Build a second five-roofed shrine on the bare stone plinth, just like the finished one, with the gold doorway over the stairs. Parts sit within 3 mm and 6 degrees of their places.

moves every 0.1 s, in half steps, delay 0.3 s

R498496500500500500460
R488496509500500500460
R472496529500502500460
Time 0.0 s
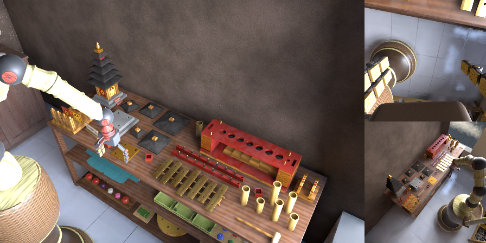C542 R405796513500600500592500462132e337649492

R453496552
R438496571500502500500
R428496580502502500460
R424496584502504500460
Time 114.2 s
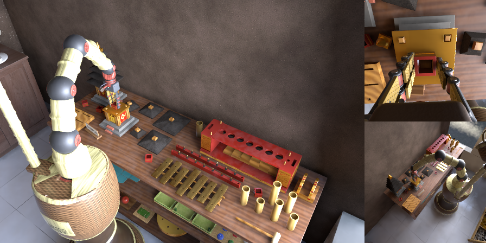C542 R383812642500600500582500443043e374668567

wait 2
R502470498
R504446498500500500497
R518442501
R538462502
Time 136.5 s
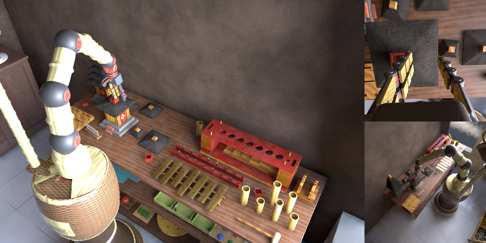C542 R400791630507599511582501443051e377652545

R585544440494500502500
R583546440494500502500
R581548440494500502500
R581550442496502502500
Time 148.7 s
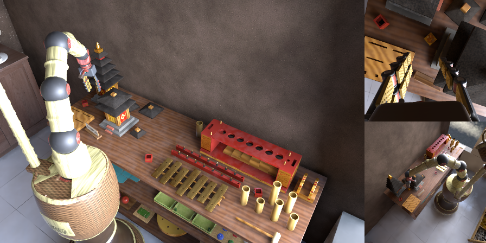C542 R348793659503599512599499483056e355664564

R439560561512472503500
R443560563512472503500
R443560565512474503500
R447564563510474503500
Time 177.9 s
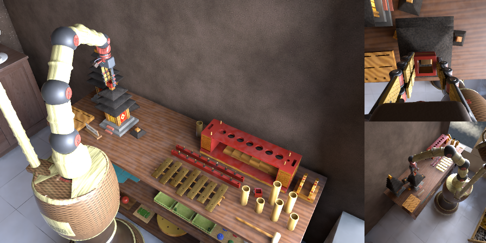C542 R383769642501600500582500443039e371651549

R498502496
R498504496500502500500
R500506496
R502508496
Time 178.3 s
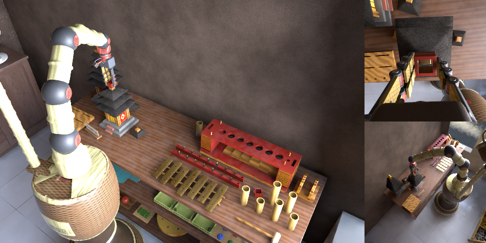C542 R384769642500600500582500443039e371651549

R502508496
R500508496
R500508498
R500508498
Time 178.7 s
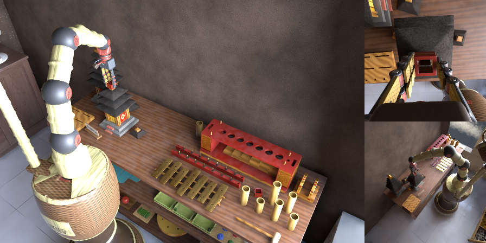C542 R383771642501600500582500443039e371651549

R502508498
R502508496
hold
hold
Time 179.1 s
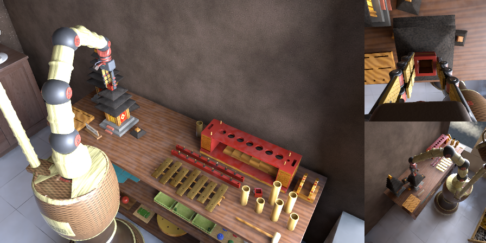C542 R383774642501600500582500443039e371652550

hold
R500500498500500500515
hold
R500498496
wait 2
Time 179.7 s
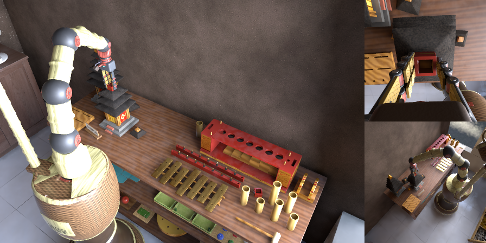C542 R383775642500600500582500443039e371652551

hold
hold
hold
hold
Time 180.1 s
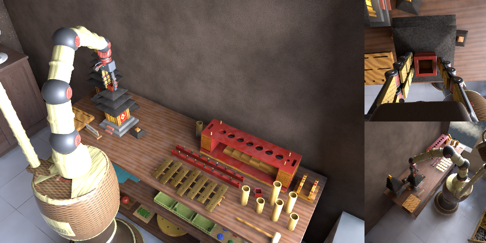C542 R383775642500600500582500443053e371653551

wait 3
R502468498500500500497
R502444502500498500500
R507444518500492500500
R514470537500484502500
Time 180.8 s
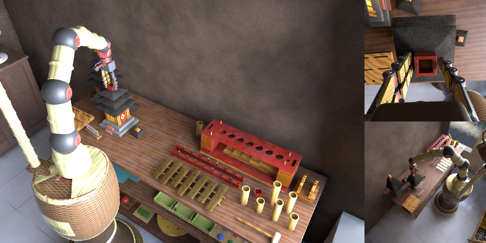C542 R383775641500600500582500443054e371652551

R522496569500474502500
R527516590500466500500
R529528594500462500500
R528532586502460500500
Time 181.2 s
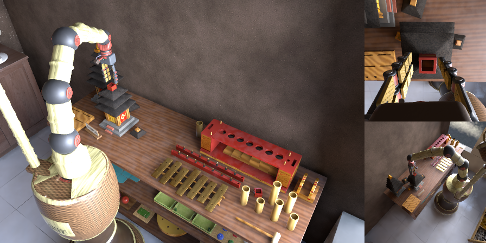C542 R385766647500600500586500450051e372652551

R524536575502460500500
R523544567502460498500
R519554561502460498500
R517566553504462500500
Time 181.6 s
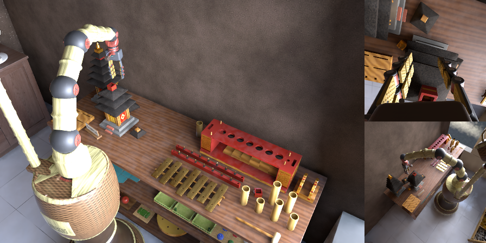C542 R391772667499600499597500475051e375664567

R514572543504462500500
R512576533502460500500
R509580526502460500500
R507586520502460500500
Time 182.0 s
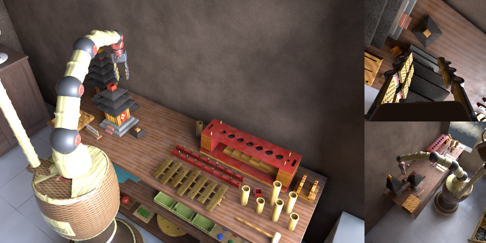C542 R394785680500600499600500503051e378679580

R505590512502460500500
R504594508502460500500
R504598504502462500500
R502600500502464500500
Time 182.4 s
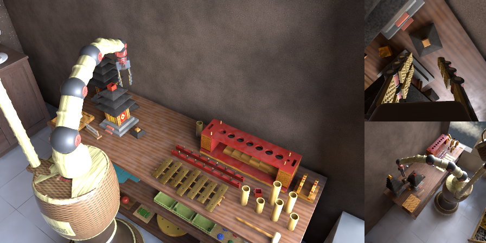C542 R396803686500600499595501532051e380693588

R500584496502472500500
R500558496502482500500
R500524498504490500500
R500506496
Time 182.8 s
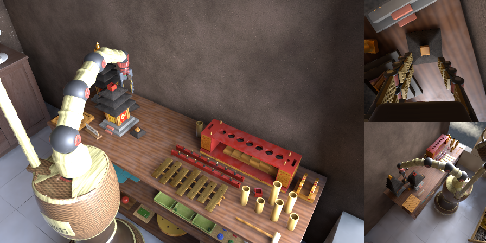C542 R396824687500600499583501556051e381706594

hold
hold
R500518498500500500493
R500540498
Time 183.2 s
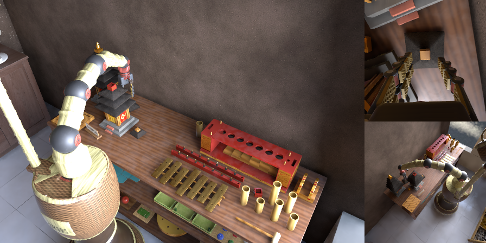C542 R396830687500600500579500561051e381710595

R498552496
R500542496
R500528496
R500518496
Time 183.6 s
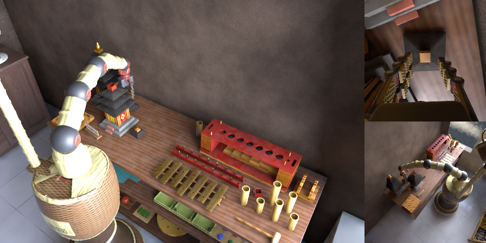C542 R396836687500600500579501561051e381714596

R500506498500500498500
hold
hold
hold
